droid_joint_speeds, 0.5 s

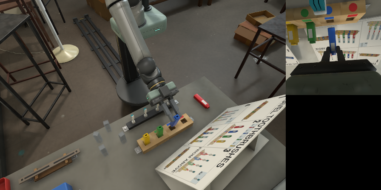R joints 42 53 30 95 -25 -24 -7, 761 -205 119, 91 0 -40, 0 100 0, 21. Torso joints 498. Camera 1018 -453 688, -56 27 -78, 50 87 -6

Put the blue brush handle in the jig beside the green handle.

[0.01, 0.03, 0.00, -0.01, -0.02, -0.05, 0.00, 1.00, 0.000]
